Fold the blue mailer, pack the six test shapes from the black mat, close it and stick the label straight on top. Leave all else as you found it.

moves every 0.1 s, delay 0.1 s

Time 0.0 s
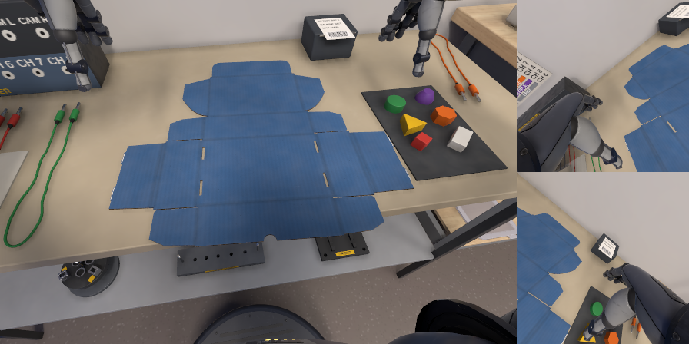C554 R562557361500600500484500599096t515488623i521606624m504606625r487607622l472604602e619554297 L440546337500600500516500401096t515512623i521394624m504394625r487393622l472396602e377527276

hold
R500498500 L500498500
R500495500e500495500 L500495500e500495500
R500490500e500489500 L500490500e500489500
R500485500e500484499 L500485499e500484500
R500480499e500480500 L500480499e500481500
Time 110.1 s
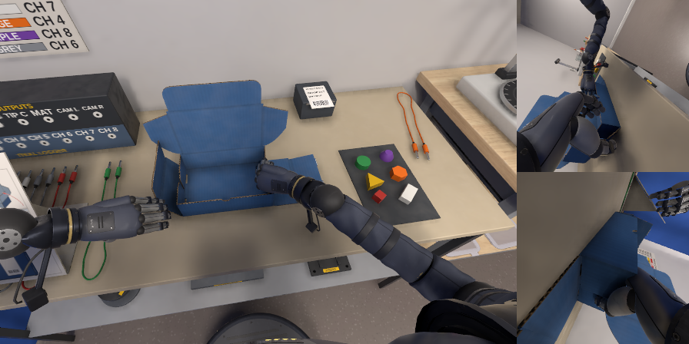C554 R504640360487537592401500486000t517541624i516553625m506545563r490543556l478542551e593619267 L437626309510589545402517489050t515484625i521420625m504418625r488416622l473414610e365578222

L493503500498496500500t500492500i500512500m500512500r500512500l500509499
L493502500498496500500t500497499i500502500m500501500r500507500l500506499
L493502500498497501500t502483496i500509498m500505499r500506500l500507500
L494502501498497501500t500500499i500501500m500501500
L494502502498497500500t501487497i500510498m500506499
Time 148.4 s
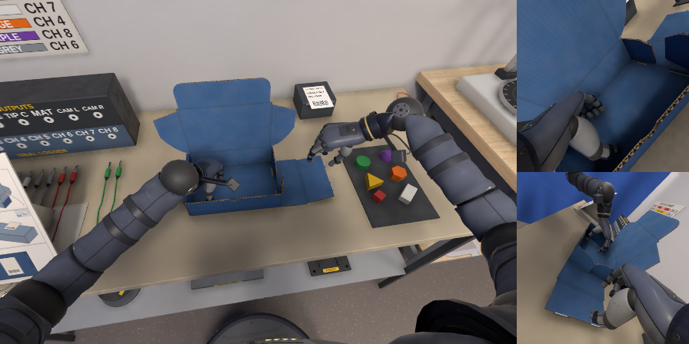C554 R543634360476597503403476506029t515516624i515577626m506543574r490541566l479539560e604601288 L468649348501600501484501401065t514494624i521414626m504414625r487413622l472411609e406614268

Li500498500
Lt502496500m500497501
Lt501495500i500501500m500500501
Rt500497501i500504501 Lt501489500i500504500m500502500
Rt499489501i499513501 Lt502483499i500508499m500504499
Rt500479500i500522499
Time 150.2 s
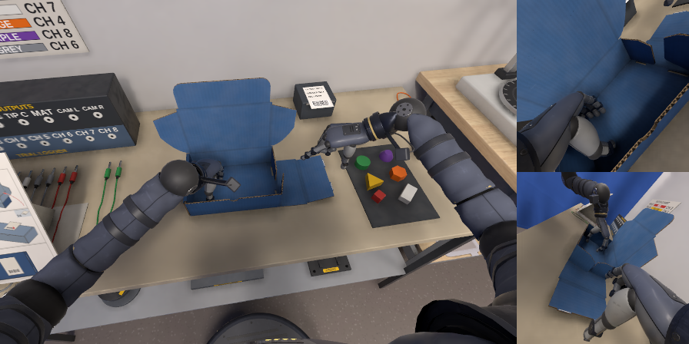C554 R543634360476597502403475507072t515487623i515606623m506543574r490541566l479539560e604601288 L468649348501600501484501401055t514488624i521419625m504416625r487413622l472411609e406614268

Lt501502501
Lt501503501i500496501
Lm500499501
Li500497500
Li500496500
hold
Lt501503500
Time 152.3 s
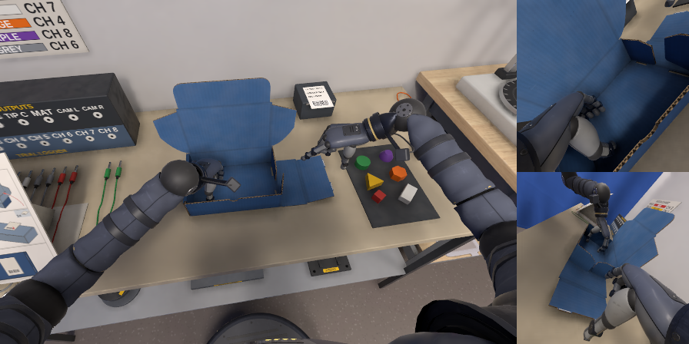C554 R544635360475597502403475507065t515491624i515599625m506543574r490541566l479539560e604601287 L468649348501600501484501401060t514489624i521415626m504414625r487413622l472411609e406614268

R500505501t500512500i500487494
R500505502t501509497i501488484
R500505502500499501500t500511491i501490486
R501505501t501513483i500496492
R501506501t500510485i500499497
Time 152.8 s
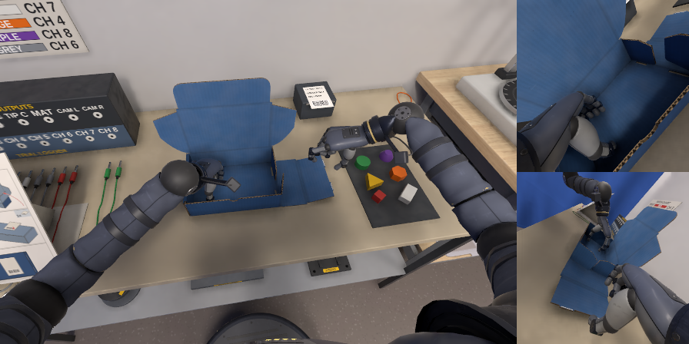C554 R544637360474597502404474506035t516511616i516578608m506543574r490541566l479539560e604602287 L468649348501600501484501401060t514489624i521415626m504414625r487413622l472411609e406614268

R501505501t500504492
R500505501499500501500t499501501i500498499
R500505501t500507500i501492497m500500498r500500498l500501498
R500506501t500501498i500500499m500501500r500499500l500501500
R500506502i500502500l500500501
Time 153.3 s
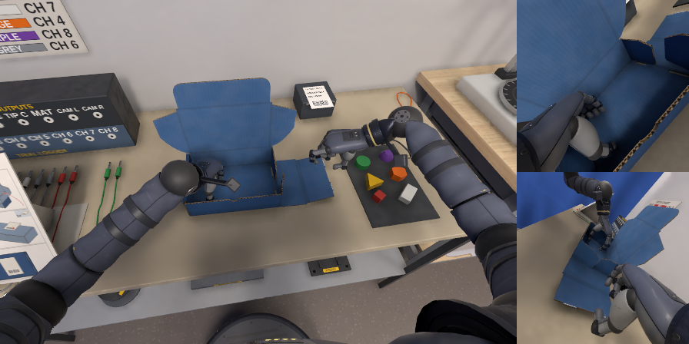C554 R544640360473596502404473506024t516519608i517573606m506543573r490540565l479540559e603603287 L468649348501600501484501401060t514489624i521415626m504414625r487413622l472411609e406614268

R500505502m500500501r500500501l500500501
R500505501500500501500t500499500
R500505501
hold
hold
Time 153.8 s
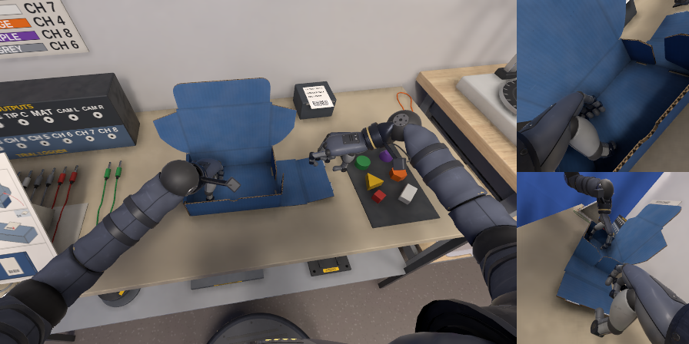C554 R545642360473596502404473506029t516516607i516578607m506543574r490540566l479539560e602603286 L468649348501600501484501401060t514489624i521415626m504414625r487413622l472411609e406614268

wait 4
R499500500
hold
R500501501
hold
R500503501
R500512501
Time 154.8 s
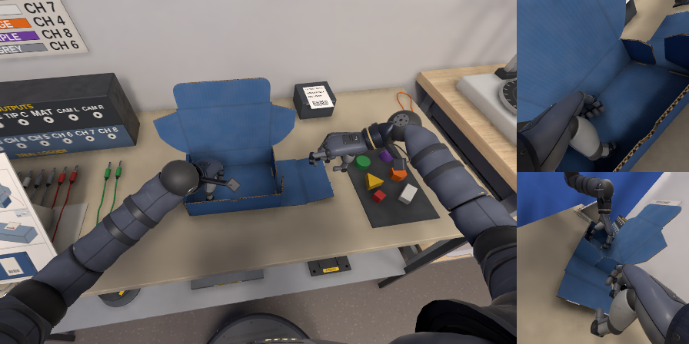C554 R545642360473596502404473506029t516517607i516578607m506543574r490540566l479539560e603604286 L468649348501600501484501401060t514489624i521415626m504414625r487413622l472411609e406614268

R500522501
R499523501
R497518501
R494511500
R492506500
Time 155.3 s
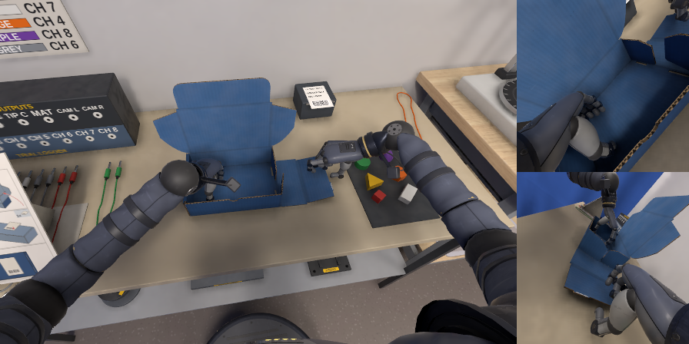C554 R544651360472596501404472506029t516516607i516578607m506543574r490540566l479539560e599606286 L468649348501600501484501401060t514489624i521415626m504414625r487413622l472411609e406614268

R488502500
R485501500
R485500499500500502500
R486496500501500504500
R489488500501500507500
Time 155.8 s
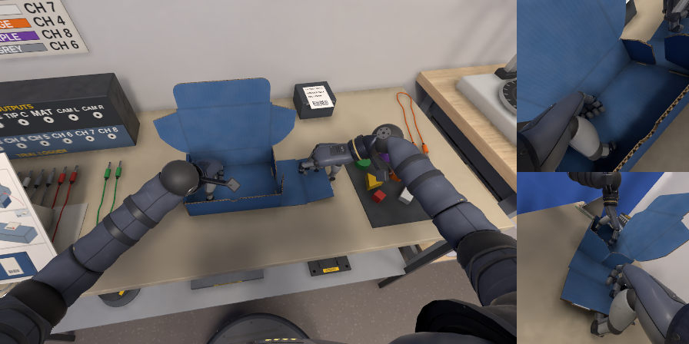C554 R537651359471596502405471506029t516516607i516578607m506543574r490540566l479539560e597608286 L468649348501600501484501401060t514489624i521415626m504414625r487413622l472411609e406614268

R491478500500500508500
R487469500500500508500
R482463500500500507500
R476463499500500504500t500500499
R471465498
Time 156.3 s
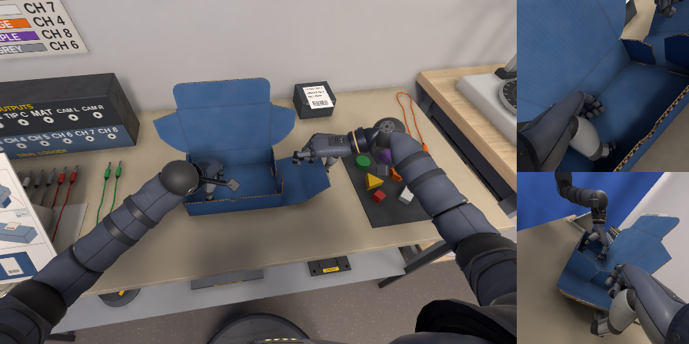C554 R529636358459591503409458506029t516516607i516578607m506543574r490540566l479539560e597608286 L468649348501600501484501401060t514490624i521415626m504414625r487413622l472411609e406614268

R467471497t500501499
R463477497500500498500
R458483497500500496500
R455491497499500496500
R455500497499500496500
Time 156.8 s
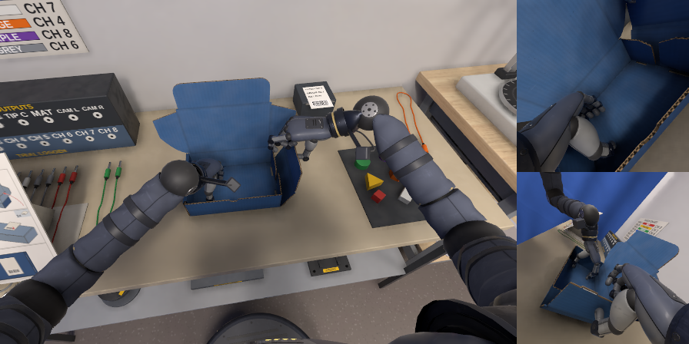C554 R510622356462592503408462505030t516516607i516578607m506543574r490541567l479539560e590607294 L468649348500600501484501401060t514489624i521415626m504414625r487413622l472411609e406614268

R459507498499500496500r500499499
R467515499499501496500r500498499
R476518500499501495500
R482521499499500494500t500501499
R486525499499500493500
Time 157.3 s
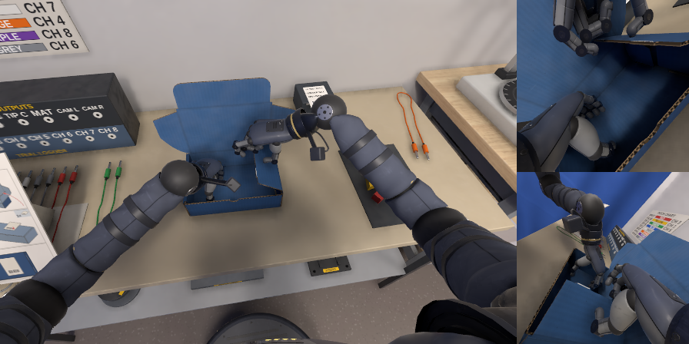C554 R493627354471596502404471506028t516517606i516578607m506543574r490540566l479539560e580609299 L468649348501600501484501401060t514490624i521415626m504414625r487413622l472411609e406614268

R490524500500500492500
R494521501500501492500t500499500
R496518501499500492500
R498518501499500493500
R499515502500500495500
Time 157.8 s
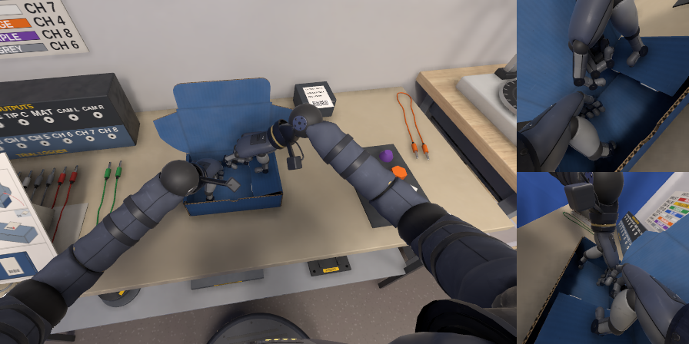C554 R489638354486599501401486506028t516517606i516578607m506543574r490540566l479539560e575609302 L468649348501600501484501401060t514489624i521415626m504414625r487413622l472411609e406614268

R501508502t501499500
R510491503500500502500
R519474504500500505500
R526465504500500507500t500498500
R529463504500500508500t500498500
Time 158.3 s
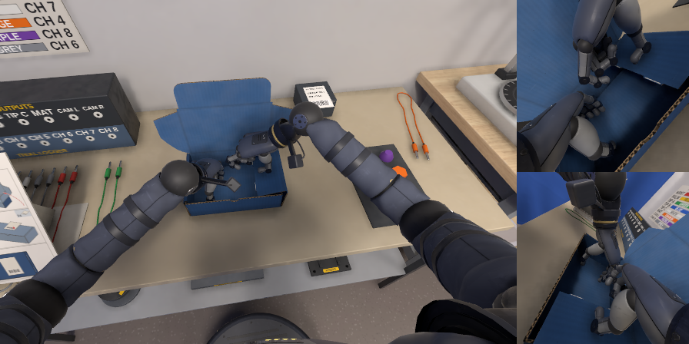C554 R494632354485599501401485506028t516517607i516578607m506543574r490540566l479539560e581607301 L468649348501600501484501401060t514489624i521415626m504414625r487413622l472411609e406614268

R532463505500500509500
R531465505500500509500
R520479504500500506500t499500500
hold
Rt500501500
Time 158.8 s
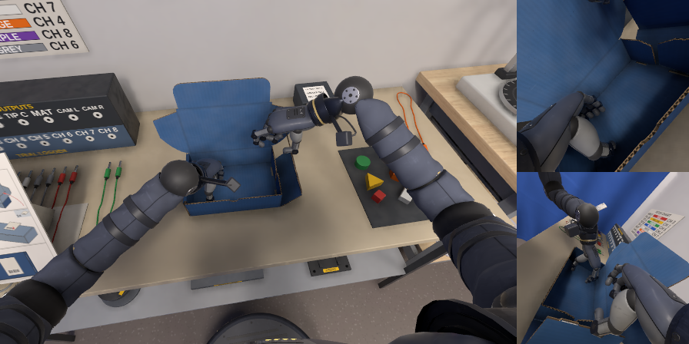C554 R507616356472596502404472506030t516516607i516578607m506543574r490540566l479539560e590603299 L468649348500600501484501401060t514489624i521415626m504414625r487413622l472411609e406614268

hold
hold
hold
R511494503500500501500
R521488505500500502500
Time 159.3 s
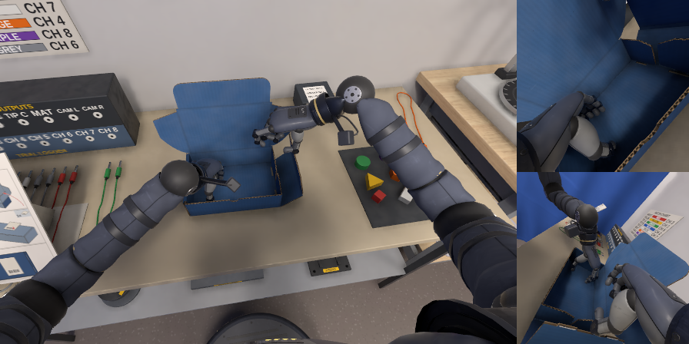C554 R509615356472596502404472506029t516517607i516578607m506543574r490540566l479539560e591603298 L468649348501600501484501401060t514489624i521415626m504414625r487413622l472411609e406614268

R526486505500500503500
R524488505500500503500
R515493504500500502500
hold
hold
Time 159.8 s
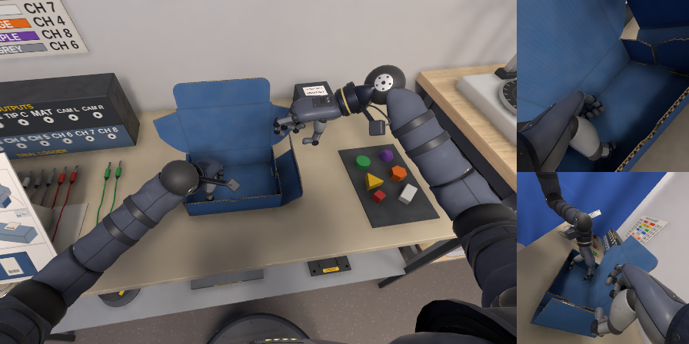C554 R519610357468595503406467506029t516517607i516578607m506543574r490540566l479539560e596601297 L468649348501600501484501401060t514489624i521415626m504414625r487413622l472411609e406614268

hold
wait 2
Rt501498504i500503506m500500505r500500501
Rt502491512i500512514m499503521r500498512l501498505
Rt501481516i502522516m498525542r499507537l501500525
Rt497476512i504523510m498549544r497546554l497523546
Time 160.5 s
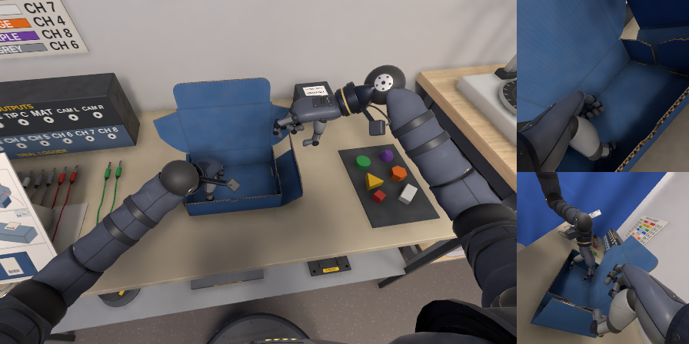C554 R518610357468595502406468506045t518508618i516591621m505546596r490537580l480537567e596601297 L468649348501600501484501401060t514489624i521415626m504414625r487413622l472411609e406614268

Rt499481505i505514503m499558529r497565543l492558540
Rt499489500m500535511r499558518l492560520
Rt500495499i502501500m500519501r500526501l496542498
Rm500508500r500511498l500517494
Rt499499500i500501500l500508496
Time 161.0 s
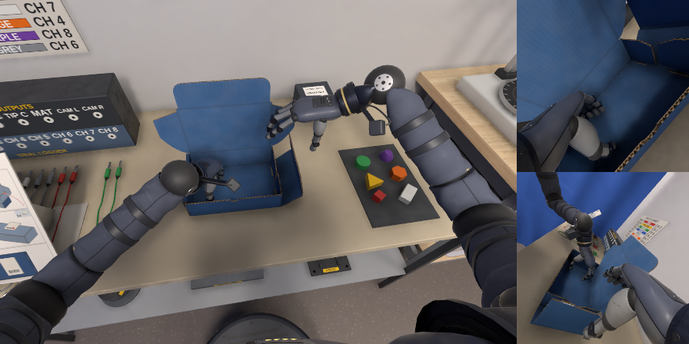C554 R518610357468595502406468506096t516488623i521606624m504603625r488603623l472600605e596601297 L468649348501600501484501401060t514489624i521415626m504414625r487413622l472411609e406614268

hold
hold
R509501502501497502500t500513501i500493501m500493500r500493500l500493504
R519501503502494503500t500512501i500488501m500488500r500488500l501491505
R523501503503493503500t500513501i500488501m500488500l501491504
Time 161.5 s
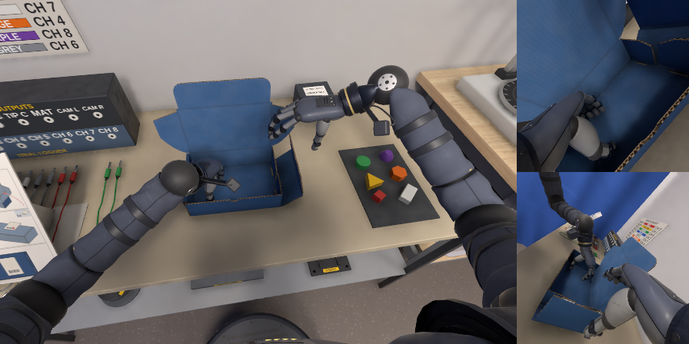C554 R523610358465594503406465501087t515497624i521599625m504600625r487600622l472599605e598600296 L468649348501600501484501401060t514489624i521415626m504414625r487413622l472411609e406614268

R522501502503493503500t500512500i500488500m500488500r500489500l501490504
R521501502503494503500t500513500i500488500m500488500r500489500l500488502
R519503503502494503500t500512500i500489500m500488500r500489500l499487501
R516505503502495503500t500512500i500489500m500488500r500489500l499490500
R512507503501496503500t500510500i500488500m500488500r500488500l500490499
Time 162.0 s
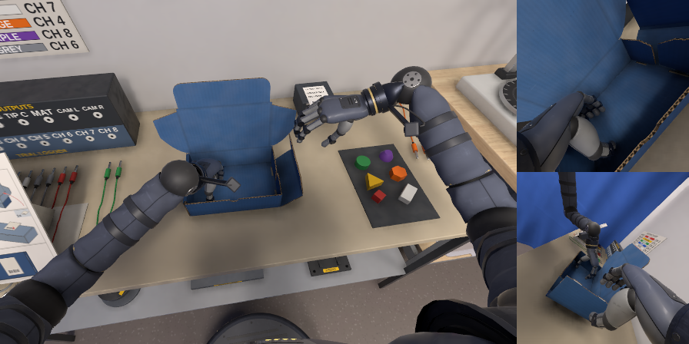C554 R533611358459591504409460489052t515514624i521581626m504582626r487583622l472579609e601600293 L468649348501600501484501401060t514490624i521415626m504414625r487413622l472411609e406614268

R507511503t500509500i500488500m500488500r500488500l500491500
R503513503500499501500t500509500i500495500m500490500r500488500l500496500
R502514503500499502500t500502500i500494500r500494500l500496500
R502515503t500503500r500496500
R501515503500500501500t500503499i500496499
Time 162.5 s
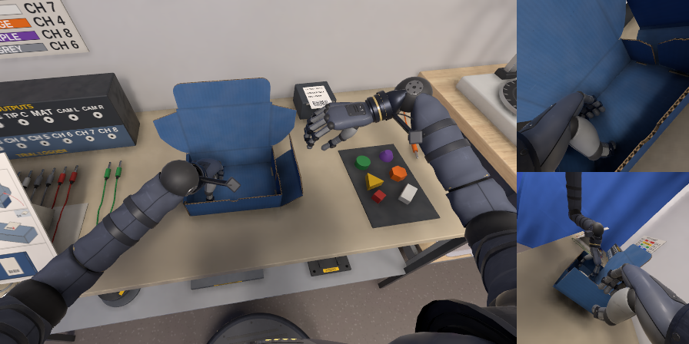C554 R536617359456590503411456486030t515524625i521569626m504568626r487569622l472571609e600601292 L468649348501600501484501401060t514490624i521415626m504414625r487413622l472411609e406614268

R500515503500500502500t501514497i500493498m500496499
R500514503t500503499i500498499m500499499
R500514503499500501500t501508498i500495499m500497499
R499515502499500502500t499494501i500504501m500502500
R497514502
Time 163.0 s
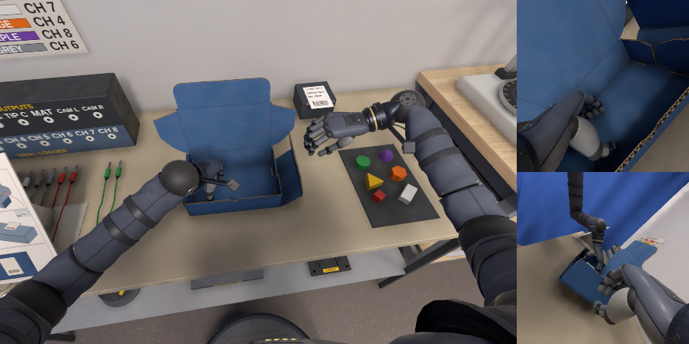C554 R536625360453588502413453486017t516532623i521563624m504566625r487568622l472570609e598604291 L468649348501600501484501401060t514490624i521415626m504414625r487413622l472411609e406614268

R495513502500500501500t499494502i500504501m500502501e498502499
R494513502500500501500
R495514501
R494514501500500501500
R493513501
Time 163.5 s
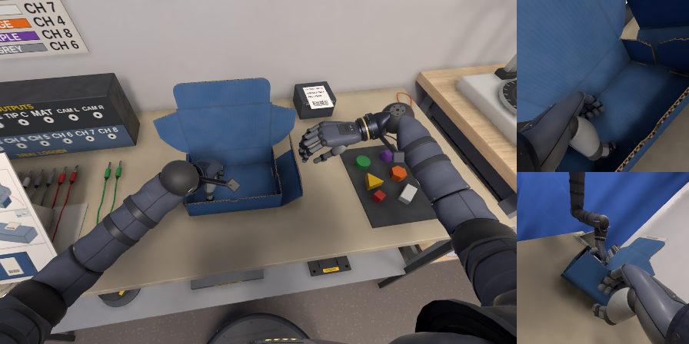C554 R533632360451587502414451486026t515526625i521567625m504568625r487568622l472570609e596606291 L468649348501600501484501401060t514490624i521415626m504414625r487413622l472411609e406614268

R494512501500500501500
R497508501
hold
hold
R499501501
R497501501499500501500
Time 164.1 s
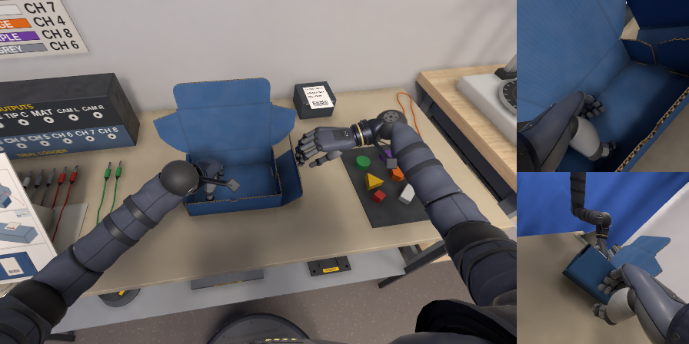C554 R532635360450586503414451486026t515526625i521567625m504567625r487568622l472570609e594607290 L468649348501600501484501401060t514490624i521415626m504414625r487413622l472411609e406614268

R488500501499499507500
R478499500499499512500
R473498499498499513500
R472498498498499512500
R473498498499499509500
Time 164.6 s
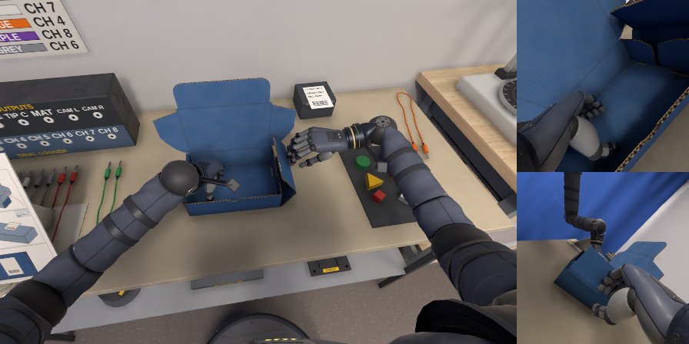C554 R522633359436577500424436486025t515526625i521566625m504567625r487568622l472570609e586612291 L468649348501600501484501401060t514489624i521415626m504414625r487413622l472411609e406614268

R475498498499499506500
R477498499499500504500i501501501
R480499500500500501500
R486502501501501493500i500502501
R492504502502502486500
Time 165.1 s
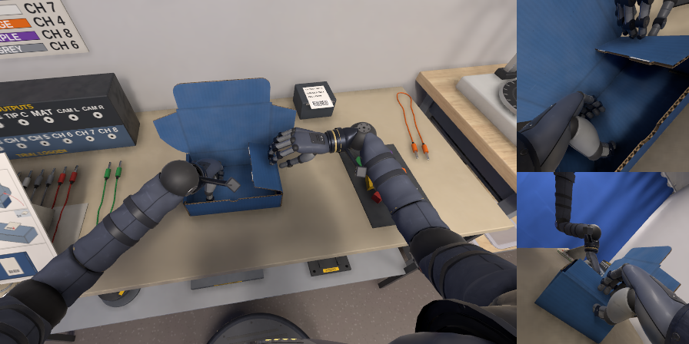C554 R510632358430572499429431486026t515526625i522567626m504567625r487568622l472570609e581614291 L468649348501600501484501401060t514490624i521415626m504414625r487413622l472411609e406614268

R495506502503502484500
R495507501504502483500
R495508501505502483500i500499500e510491505
R495507501505502485500
R497505502503501491500
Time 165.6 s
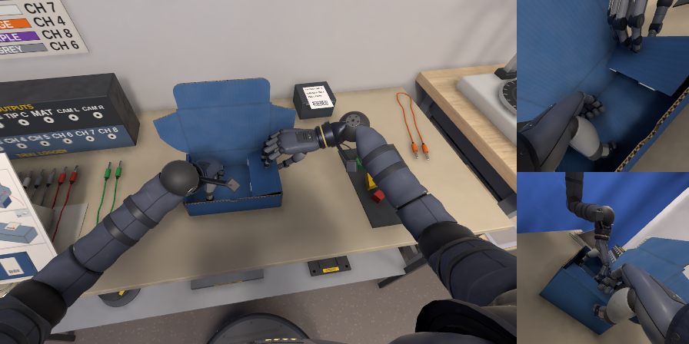C554 R509635358456589507411457485027t515526625i521569626m504568625r487568622l472570609e586610293 L468649348501600501484501401060t514489624i521415626m504414625r487413622l472411609e406614268

Ri500498499
hold
Rt501501500
R499503502500500498500t501501499
R497506502502501492500t501502499i500497499m499499499
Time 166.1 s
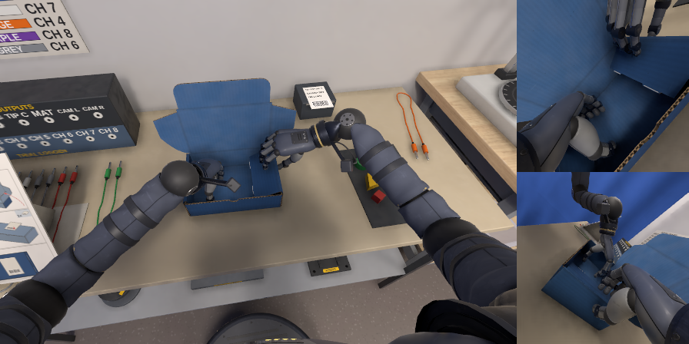C554 R508636358461592509408463484028t515526625i521568625m504568625r487568622l472570609e586610294 L468649348501600501484501401060t514489624i521414626m504414625r487413622l472411609e406614268

R496508503505502487500
R495508504507503485500m500499500
R495509504508503484500t500505499r500495500l500495500
R496510504509504484500t500507499m501499500
R497509504511504485500
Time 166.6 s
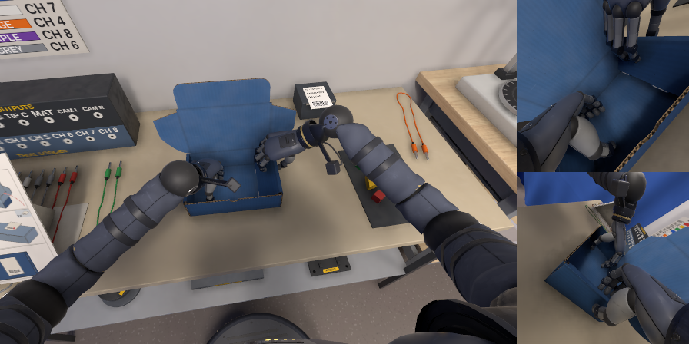C554 R507640360488597523401491487026t516526624i521567625m504567625r487565622l472566609e587608297 L468649348501600501484501401060t514489624i521415626m504414625r487413622l472411609e406614268

R498508503512503492500t499508499i500497500
R499507501513501498500t499508498i500496499m500498499r500499500
R500508500515500501500t499510498i500495500
R499509501517500502500t500511497i500495499m500497499r500499500l500499500
R499510501517500502500t501510498m500499500
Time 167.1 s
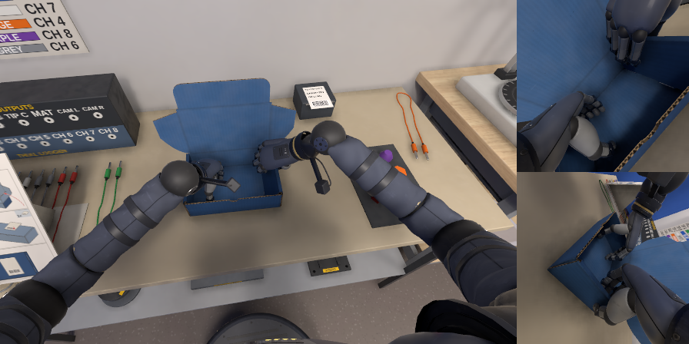C554 R507642361495587549401501489021t515528624i521565625m504564624r488563622l472565609e590610290 L468649348500600501484501401060t514489624i521414626m504414625r487413622l472411609e406614268

R499511501516500502500t501506499i500498500
R498511500515499502500t501504499i499500500m500501501
R498509500513499502500t501502500
R499507500508500501500t502502500i499500500m500502501
Rt502502500
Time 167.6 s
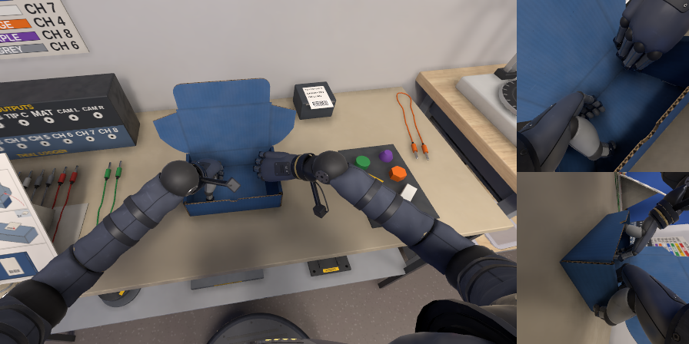C554 R507645361492572569401500489024t514527624i520566625m504565625r488562622l472564609e593614281 L468649348501600501484501401060t514489624i521415626m504414625r487413622l472411609e406614268

Rt502502500i501500500
Rt501502500i501500500
Rt501505499i501498500m500499500
R501502502t502518495i500491498m500496499
R503501502t503525492i500487497m500494498
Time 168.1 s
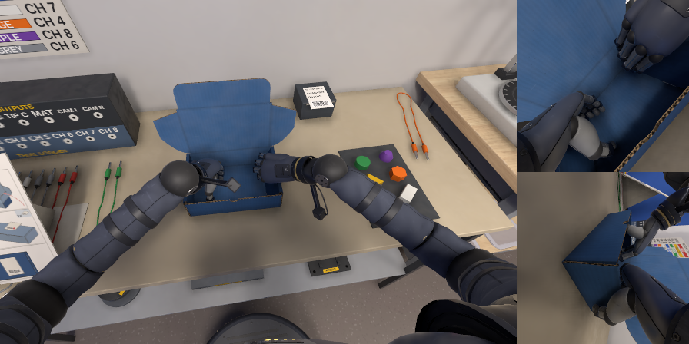C554 R507645361493572569401500489023t515528624i521567625m504565625r488562622l472564609e594614281 L468649348501600501484501401060t514489624i521415626m504414625r487413622l472411609e406614268

R503501502t503526491i499486496m500493498r500499500l500499500
R503501502t503524491i499484495r500498500l500498500
R503501501t503524491i499482494m500492497
Rt503524491r500498500l500498500
R503501502t504525491i500481494m500491497
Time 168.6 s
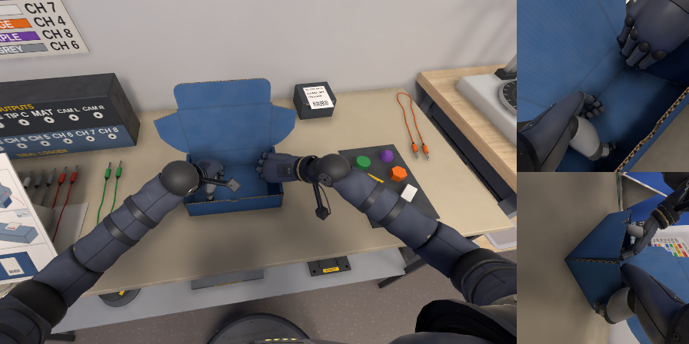C554 R509645361492572569401500489018t515532623i521567625m504564625r487561622l472562609e595613280 L468649348501600501484501401060t514489624i521415626m504414625r487413622l472411609e407614268

Rt504526490i500480494r500495498
R503501502t504527489i499479493m501490496
hold
Rt504528488r501495498
Rt504530486i500479492m500489496l500498500
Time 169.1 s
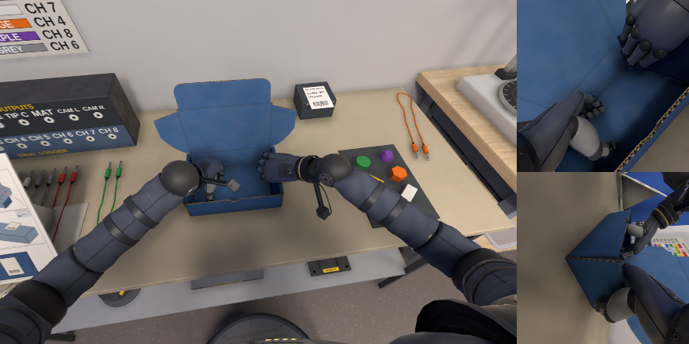C554 R509645361492572569401500489011t515535623i520562625m505561624r487559621l472561609e595613280 L468649348501600501484501401060t514490624i521415626m504415625r487413622l472411609e406614268

hold
Rt504529486m500491497r501496499
Rt504529486m500492498r500495498l500498500
Rt504530485i498485494m500492497
hold
R498502501501500500500t503524489i498488496m501493497r501496499l501499500
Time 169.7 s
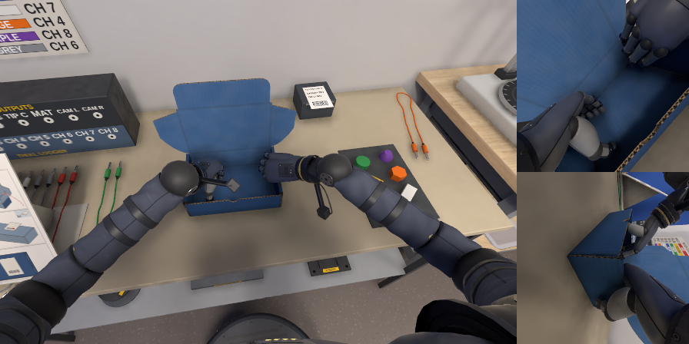C554 R510645361493572569401500489004t515538623i521557624m504557624r487557621l472558609e595613280 L468649348501600501484501401060t514490624i521415626m504415625r487413622l472411609e406614268

R498504501502500500500t503520492i499490497m501495498r501497499
R498508501503500501500t503517494i500493498
R498513501503500501500t503514495i500494498m500496499
R499516501503500500500t503514495i500495498m500497499r500498499
R499520501502500499500t502514495m500499499r500499500
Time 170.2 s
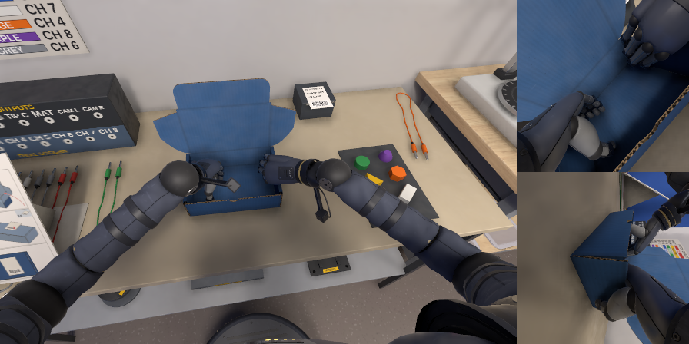C554 R509646362492568573401499489005t514536623i521556624m504557624r488557621l473558609e595614279 L468649348500600501484501401059t514489624i521414626m504414625r487413622l472411609e406614269

R499524501502500499500t502513496i500497499m500499500
R500526501503499500500
R500528501t503513496
R501529501504499499500
R501529501i500499500
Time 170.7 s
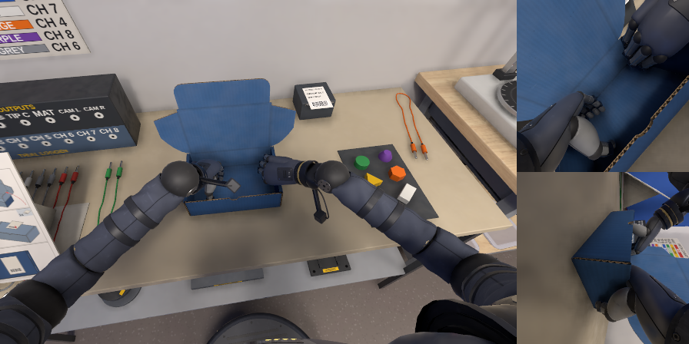C553 R509647362492568573400499490006t512534624i521555623m504556624r488556621l473557609e595614280 L468649349500600501484501401059t514488624i521414626m504413625r487413622l472411609e406614269

Rt504513496
hold
hold
R501521502505498499500 L499494500
R501513502504498499500 L499477499499501500500
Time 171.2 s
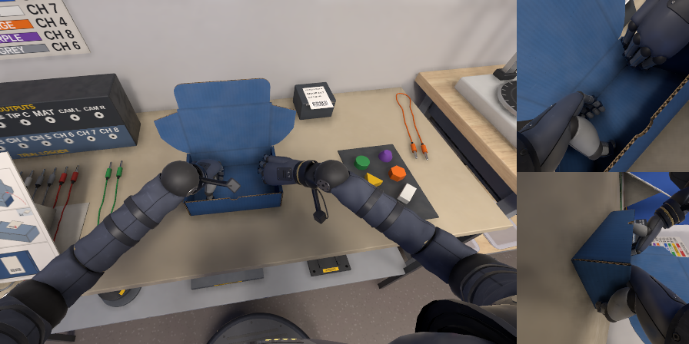C553 R509648362493570571400500491006t512535624i521555624m504556624r488556621l473557609e594614280 L468648347500600500484500401061t515490624i521414626m504413625r487413622l472411609e406614269

R501505503503498500500 L499462502500502500500t500503501i500499500e492488512
R502497503502498501500t504513496i500496499m500498499l500498500 L500457500500502500500t500502500
R501494503502499501500 L500457499500502500500m500499500
R501493502502500501500 L500460499500503500500
R503496500501499501500t503512496e502499498 L497472497502508502500
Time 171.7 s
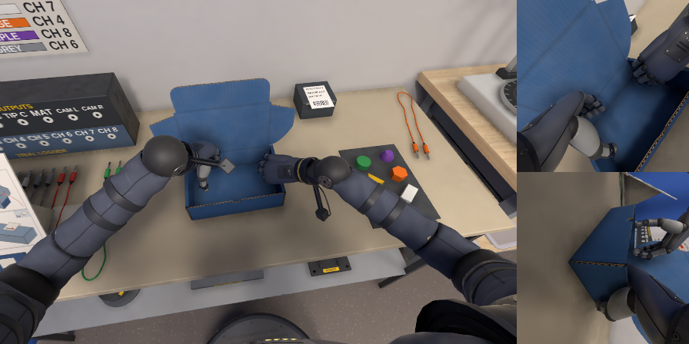C554 R509646361493571570401501489005t514536623i521556625m504557624r488557621l473556609e595613279 L468626346500600501480501402064t515493624i521413626m504413626r487413622l472411609e404608274

R508499500t502512496 L495485496504514504500
R514500501500499500500 L494491495505517505500
R518499502500498500500 L494492495506517505500
R520500502 L494492495506517504500
R520500502500498501500 L494492495505517504500
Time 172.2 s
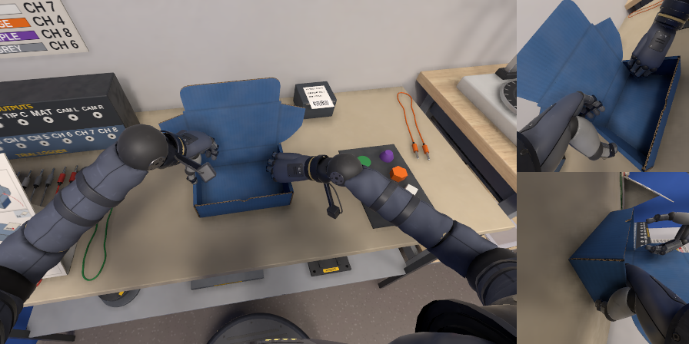C554 R517645361491571570401501487005t514536623i521556625m504557624r488557621l473557609e602608278 L464619344493599512451507413064t515493624i521413626m504413626r487413622l472411609e395602273

R515500502 L493492495505517504500
R510500501500499500500t501512496 L494492495505516504500
R505501500 L496495497503510503500
L498499499501503501500
hold
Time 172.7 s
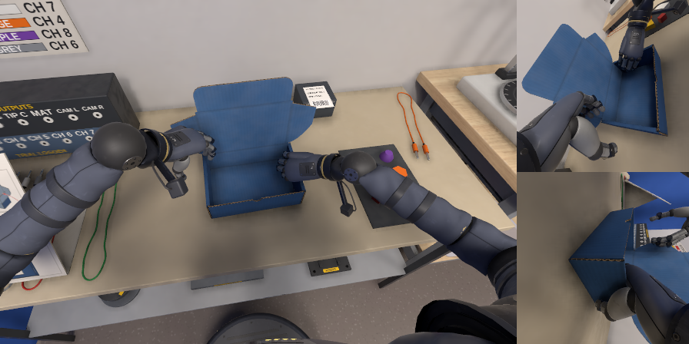C554 R522645362490571570401501485005t513536623i521556625m504557624r488557621l473557609e606605278 L462616342491598520433509426064t515493624i521413626m504413626r487413622l472411609e389598271

hold
Ri499495498
hold
R499500499 L500501499
R499500498 L500500498
R500500498
hold
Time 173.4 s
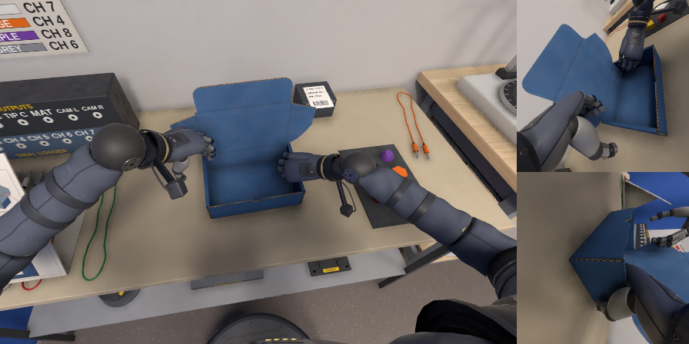C554 R522646362490571570401501485005t513536623i520556624m504557624r488557621l473557609e606605278 L462616342491598520433509426064t515493624i521413626m504413626r487413622l472411609e389598270

hold
hold
R500499500499500500500t501506498i500498499m500499499 L497497498502508502500
Rt500499500i500499500m500499500r500499500l500499500 L494493495505515504500
R499498500499500500500t500498500i500502500m500502500r500502500l500502500 L493491494506517504500
R500496499498500500500t500498500i500503500m500503500r500503500l500503500 L493491495506517504500
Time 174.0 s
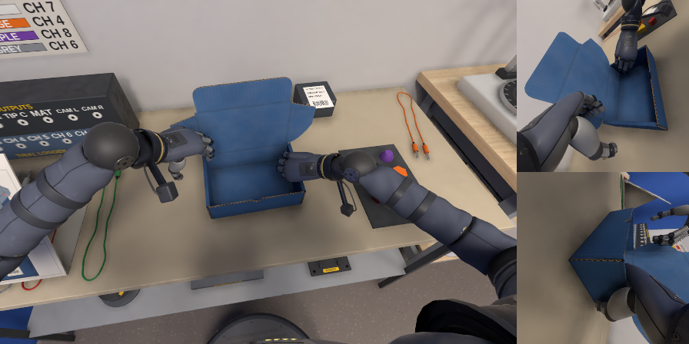C554 R522645362490572569401501485007t513534624i520556625m504557624r488557621l473556609e606605279 L460614341491596526423509437064t515493624i521413626m504413626r487413622l472411609e384595268

R501485496492500500500t500497500i500505500m500505500r500505500l500504500 L492492497506517503500
R502473493486501498500t500493500i500509500m500509500r500510500l500510500 L491494499506517502500
R501467492484502498500t501484501i500517501m500516501r500513500l499515500 L490495502506517501500
R500467492483502498500t501482501i500518501m500517501r500518500l500519500 L489495503507517499500
R503470492483504498500m500513501r500513500l500516500 L489496504507517498500
